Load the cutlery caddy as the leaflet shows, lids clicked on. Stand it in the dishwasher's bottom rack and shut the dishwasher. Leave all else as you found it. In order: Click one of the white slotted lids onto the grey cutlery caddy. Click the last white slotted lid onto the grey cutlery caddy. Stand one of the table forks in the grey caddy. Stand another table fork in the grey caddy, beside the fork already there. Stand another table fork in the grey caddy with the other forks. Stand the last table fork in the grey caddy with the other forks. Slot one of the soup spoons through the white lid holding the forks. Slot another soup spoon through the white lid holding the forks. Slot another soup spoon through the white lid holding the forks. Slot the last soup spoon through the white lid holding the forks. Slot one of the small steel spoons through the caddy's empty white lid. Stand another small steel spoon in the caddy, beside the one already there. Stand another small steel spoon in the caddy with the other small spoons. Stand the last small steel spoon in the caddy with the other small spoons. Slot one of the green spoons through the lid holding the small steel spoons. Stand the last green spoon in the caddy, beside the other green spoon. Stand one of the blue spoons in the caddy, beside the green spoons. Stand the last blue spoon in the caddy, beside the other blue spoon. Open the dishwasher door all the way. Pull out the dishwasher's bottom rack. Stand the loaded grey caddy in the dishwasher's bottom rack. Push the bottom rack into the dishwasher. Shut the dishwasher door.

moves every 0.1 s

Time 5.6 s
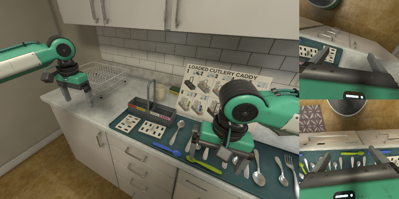C533 R544595308500600500407500537110e630553277 L427582367500600499407500537110e359545307 E522533

R501499499 L501499498
B497503494
B489510479
B481519462
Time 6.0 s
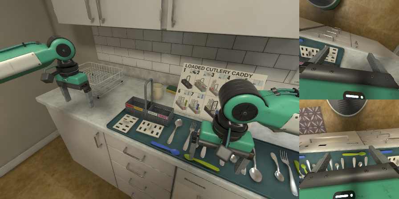C533 R544595308500600499407500537110e629553279 L426582367500600499407500536110e357545304 E522533

B477523453
R497498496 L497498497 B478522456
B484515469
hold
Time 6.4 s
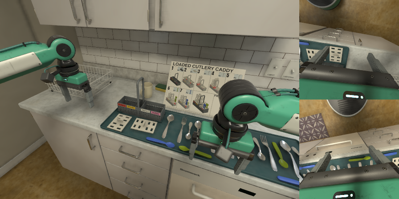C533 R545594309501600500407501537110e632553279 L427582368501600499407501537110e360545307 E522533

hold
hold
hold
hold
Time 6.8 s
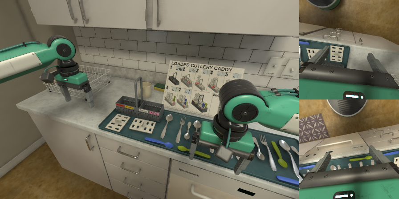C533 R544595308500600499407500537110e630553277 L426582367500600499407500536110e358544306 E522533

hold
hold
hold
hold
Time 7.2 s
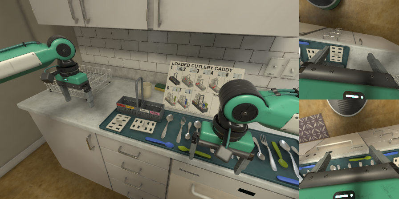C533 R544595308500600499407501537110e630553277 L427582367500600499407501537110e359545306 E522533

hold
E496501
E476508
E447518
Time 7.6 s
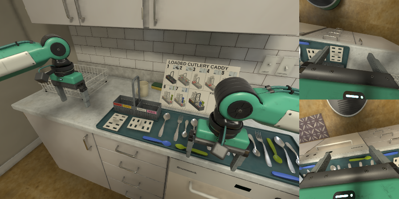C534 R540594311500600499405501533110e628552284 L420582364500600499405501532110e355544300 E519534

E420527
E411529
E425524
hold
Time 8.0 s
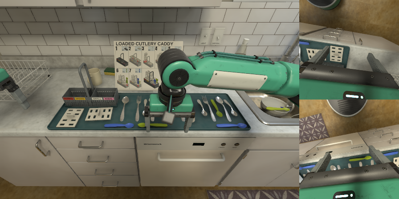C540 R510592321501600500400501499110e601550325 L379579330501600499400501498110e339542248 E499540

hold
hold
hold
hold
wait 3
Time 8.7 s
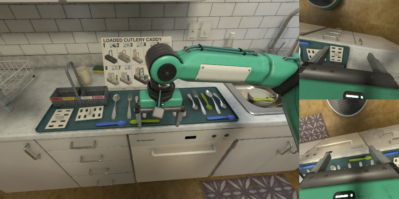C541 R506591321501600500400501494110e597550330 L375579325501600499400501494110e339542241 E497541

R500499500501499501500
R498500503502498502500
R495500506504496504500e501499499
R492500509506493506500e501499499
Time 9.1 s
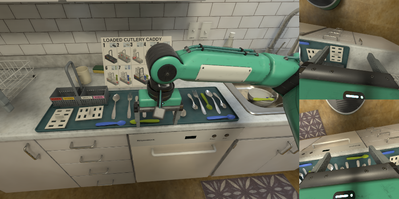C541 R504591324497600504401497490110e597549330 L375579325501600499400501494110e339541241 E497541

R490500511507491507500e502500499
R487499515510489508500e504499499
R485498518512486509500e504499498
R482494521515483510500e506496497
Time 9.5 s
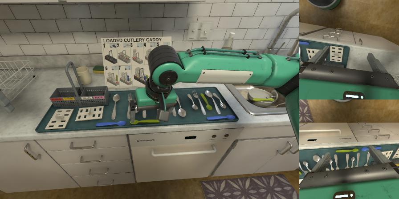C541 R499592330485598514404489474110e599549329 L375579325501600499400501494110e339542241 E497541

R480492523518481510500e507496497
R479488524521478510500e506498497
R478484524525476510500e507497496
R477480523528474509500e507498496
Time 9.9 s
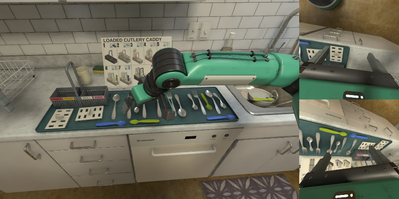C541 R488586341461584537422491437110e602547328 L375579325501600499400501494110e339542241 E497541

R476474521532471507500e508498496
R475469518536469505500e508498496
R476465513540468503500e509496495
R478463506544467501500e511496494
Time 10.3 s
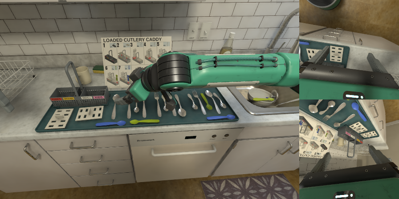C541 R478575348438561550453523415110e605545326 L375579325501600499400501494110e339542241 E497541

R480461498547467499500e510496494
R481461489550467498500
R483463480553467496500
R486466471558467495500
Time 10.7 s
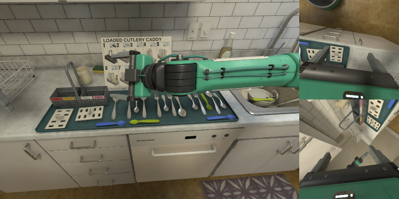C541 R468558344413523543498586449110e609543323 L375579325501600499400501494110e338542241 E497541

R489470463560467495500
R492474455563467496500
R495479451563467497500
R499488452561467498500
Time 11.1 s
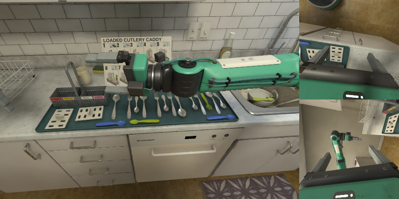C541 R465548325400505507507591542110e612541321 L375579325501600499400501494110e338542241 E497541

R503498457558469498500
R508508465555470498500
R512517473553471497500
R516526482551471496500
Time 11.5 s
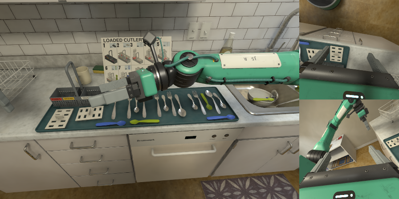C541 R468553312406518471478532592110e613541321 L375579325501600499400501494110e338542241 E497541

R520534490548471494500
R525538500546472492500
R529539508543474491500
R532539515540474489500e498502502
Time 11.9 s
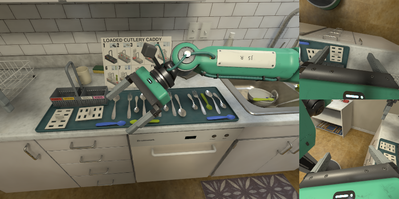C541 R479569313425553460442477578110e612542321 L375579325501600499400501494110e339542241 E497541

R534537522536475487500e496503503
R536534528533477485500e496502503
R538530531530478484500e497500502
R538524532526480484500e497500502
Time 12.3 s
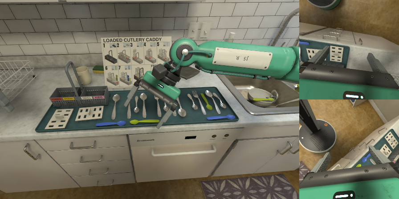C541 R494584325452583471415464538110e612543322 L375579325501600499400501494110e339542241 E497541

R538518532522482484500e496500502
R537513531519484484500e496500502
R534510528516487484500e497501502
R532506526514488485500e496500502
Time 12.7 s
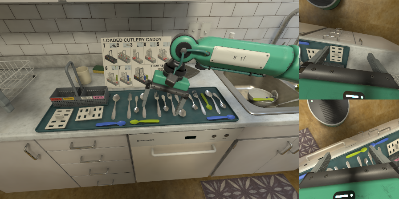C541 R509590339478597487403479509110e611543322 L375579325501600499400501494110e338542241 E497541

R529503523511490486500e497501502
R525501519509492488500e496500502
R521500515507494490500e496500502
R516499511505496492500e496500502
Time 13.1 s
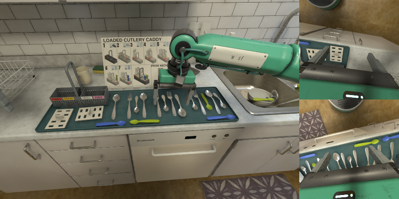C541 R519590347495600497400495496110e611543322 L375579325501600499400501494110e338542241 E497541

R512498507503497494500e498499501
R508498504502498496500e498500501
hold
hold
